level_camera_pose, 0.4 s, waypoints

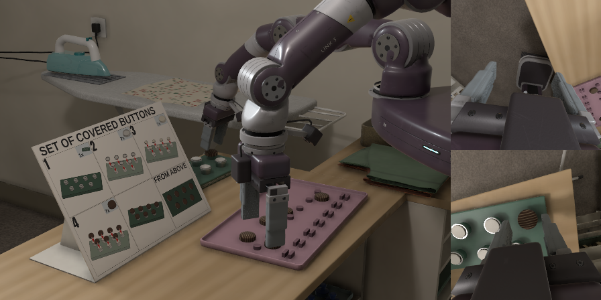R -39 653 1949, -22 96 17, 60 0 80, 51. L 57 464 987, 0 100 0, -33 0 95, 94. Base. Camera 1503, 0 33 94, 100 0 0
R490663737478596517560500580051 L514616497500600500467500595094 B500500500

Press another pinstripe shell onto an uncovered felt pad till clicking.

R512657705481596519560497580051 L514616496500600500467500595094
